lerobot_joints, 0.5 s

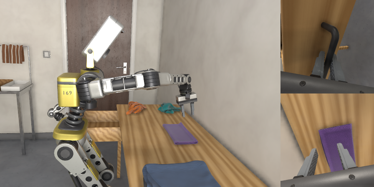R joints 103 10 -109 55 -78 75 -48, 610 -78 962, 21 0 -98, -98 -3 -21, 45. L joints -35 51 -109 61 -75 -107 85, -128 440 667, 81 10 -58, -58 -3 -82, 13. Torso joints 377. Base. Camera 167 -1209 1363, 13 96 -24, 99 -12 5
{"right_j1.pos": 102.7, "right_j2.pos": 10.3, "right_j3.pos": -108.9, "right_j4.pos": 55.4, "right_j5.pos": -78.4, "right_j6.pos": 74.7, "right_j7.pos": -48.2, "right_grip.pos": 41, "left_j1.pos": -35.3, "left_j2.pos": 50.8, "left_j3.pos": -108.8, "left_j4.pos": 60.7, "left_j5.pos": -74.6, "left_j6.pos": -107.0, "left_j7.pos": 84.9, "left_grip.pos": 12, "t1.pos": 376.8, "forward.pos": 0.0, "left.pos": 0.0, "turn_left.pos": 0.0}

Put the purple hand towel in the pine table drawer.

{"right_j1.pos": 102.8, "right_j2.pos": 10.3, "right_j3.pos": -108.9, "right_j4.pos": 55.4, "right_j5.pos": -78.3, "right_j6.pos": 74.8, "right_j7.pos": -48.2, "right_grip.pos": 41, "left_j1.pos": -38.7, "left_j2.pos": 50.7, "left_j3.pos": -106.3, "left_j4.pos": 60.6, "left_j5.pos": -76.5, "left_j6.pos": -107.8, "left_j7.pos": 85.4, "left_grip.pos": 31, "t1.pos": 376.0, "forward.pos": -0.1, "left.pos": 0.0, "turn_left.pos": 0.0}
